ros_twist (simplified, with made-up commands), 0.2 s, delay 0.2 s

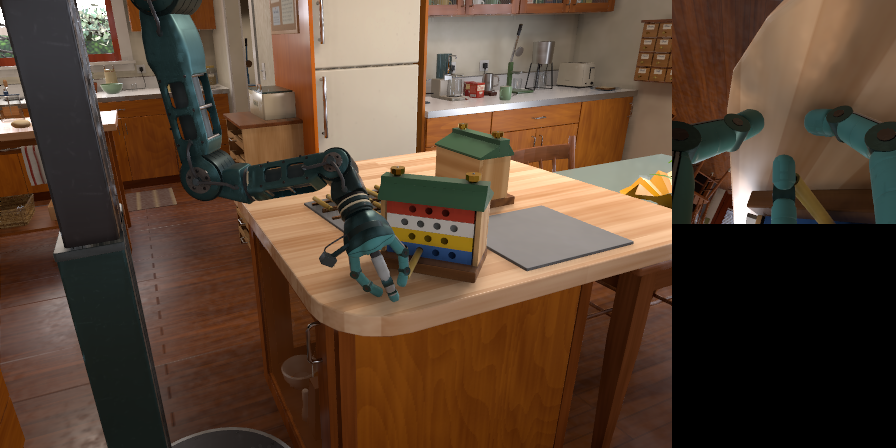R 372 -283 935, 33 -17 -93, 32 94 -6, 36, tips 0 -26 153, 23 13 152, -23 13 152. Base. Camera -23 -971 1377, 36 86 -37, 92 -40 -3

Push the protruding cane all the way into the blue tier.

twist: {linear: {x: 0.033, y: 0.013, z: -0.005}, angular: {x: 0.35, y: -0.44, z: 0.23}}
gripper: {position: 0.036}
thumb: {thumb_x: 0.000, thumb_y: 0.000, thumb_z: 0.000}
index: {index_x: 0.000, index_y: 0.000, index_z: 0.000}
middle: {middle_x: 0.000, middle_y: 0.000, middle_z: 0.000}
cmd_vel: {linear: {x: 0.000, y: 0.000}, angular: {z: 0.00}}
